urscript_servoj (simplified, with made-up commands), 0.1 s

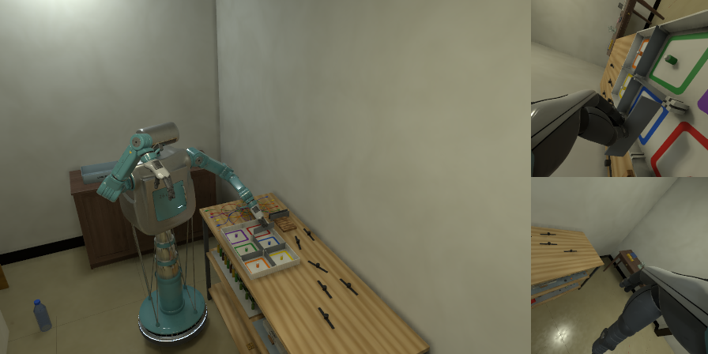R joints 115 31 -50 71 66 -115 30, 506 -258 638, 0 0 -100, 100 0 0, 96, tips 15 -12 123, 21 106 124, 4 106 125. L joints -6 54 -8 108 23 -43 4, 446 433 98, 25 36 -90, -93 35 -12, 0, tips 15 -43 124, 21 -53 125, 4 -55 125. Torso joints 446. Base. Camera 1710 -957 1406, -60 66 -46, 73 68 3
right: servoj([2.0006, 0.5456, -0.8678, 1.2442, 1.1434, -2.0109, 0.5216])
right: rq_move(0)
right: set_thumb([0.015, -0.012, 0.123])
right: set_index([0.021, 0.106, 0.124])
right: set_middle([0.004, 0.106, 0.125])
left: servoj([-0.1127, 0.9463, -0.1361, 1.8865, 0.3989, -0.7431, 0.0783])
left: rq_move(255)
left: set_thumb([0.015, -0.043, 0.124])
left: set_index([0.021, -0.053, 0.125])
left: set_middle([0.004, -0.055, 0.125])
set_torso([0.446])
set_base([0.000, 0.000, 0.0000])

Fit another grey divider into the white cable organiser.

right: servoj([2.0006, 0.5455, -0.8679, 1.2433, 1.1431, -2.0104, 0.5211])
left: servoj([-0.1673, 0.9470, -0.1116, 1.8734, 0.3888, -0.6446, 0.0733])
left: set_thumb([0.022, -0.085, 0.096])
left: set_index([0.019, -0.024, 0.108])
left: set_middle([0.005, -0.038, 0.115])
